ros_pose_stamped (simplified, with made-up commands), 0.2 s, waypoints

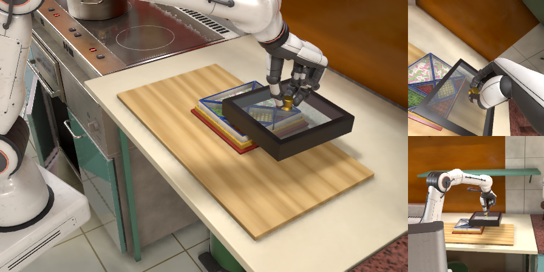R 577 -389 145, 0 -1 -100, 95 -31 0, 15, tips 21 49 177, 34 84 178, 8 86 178, -14 60 79, -31 60 72. Base. Camera -262 -807 709, 63 50 -59, 62 -78 1
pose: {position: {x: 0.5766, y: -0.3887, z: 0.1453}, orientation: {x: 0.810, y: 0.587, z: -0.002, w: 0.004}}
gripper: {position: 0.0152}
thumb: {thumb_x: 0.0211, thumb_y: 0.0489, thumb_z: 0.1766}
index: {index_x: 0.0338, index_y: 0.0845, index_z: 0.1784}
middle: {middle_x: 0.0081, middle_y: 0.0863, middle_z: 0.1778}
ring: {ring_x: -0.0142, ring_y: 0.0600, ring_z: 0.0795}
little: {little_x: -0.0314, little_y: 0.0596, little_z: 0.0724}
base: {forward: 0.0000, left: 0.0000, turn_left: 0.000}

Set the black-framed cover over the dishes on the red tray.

pose: {position: {x: 0.5916, y: -0.3399, z: 0.1465}, orientation: {x: 0.808, y: 0.589, z: -0.002, w: -0.001}}
gripper: {position: 0.0004}
thumb: {thumb_x: 0.0249, thumb_y: 0.0767, thumb_z: 0.1665}
index: {index_x: 0.0309, index_y: 0.0701, index_z: 0.1733}
middle: {middle_x: 0.0078, middle_y: 0.0724, middle_z: 0.1718}
ring: {ring_x: -0.0145, ring_y: 0.0595, ring_z: 0.0799}
little: {little_x: -0.0308, little_y: 0.0596, little_z: 0.0724}
base: {forward: -0.0003, left: -0.0001, turn_left: 0.000}
